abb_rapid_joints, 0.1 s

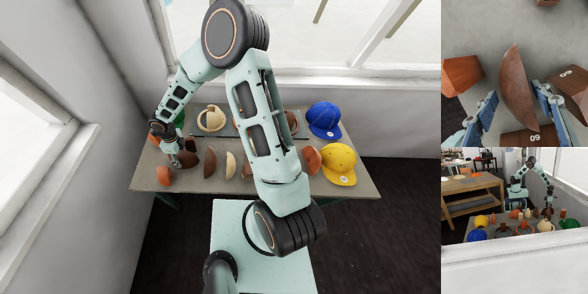R joints -22 46 35 110 -42 38 -3, 329 353 73, 0 0 -100, 100 -7 0, 66. Torso joints 409. Base. Camera -10 138 730, 53 2 -85, 4 -100 0
MoveAbsJ [-22.1,45.8,34.9,109.9,-41.9,37.9,-2.8], vmax, fine, tool0;
g_MoveTo 66.4;
Set_torso [408.6];
Set_base [0.0,0.0,0.0];

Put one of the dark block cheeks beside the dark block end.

MoveAbsJ [-22.5,46.3,34.2,110.0,-42.5,37.0,-2.2], vmax, fine, tool0;
